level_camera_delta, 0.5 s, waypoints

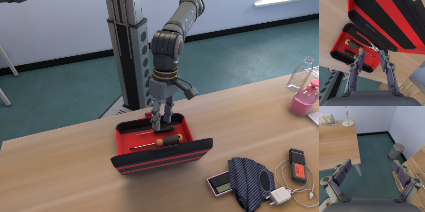R -739 373 651, 3 50 -87, -100 -4 -5, 106. L -3 490 422, -7 97 -22, -63 -21 -75, 41. Camera 692, -2 71 70, 100 2 0

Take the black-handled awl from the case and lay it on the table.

R500500500500500500500 L514569573529436544500
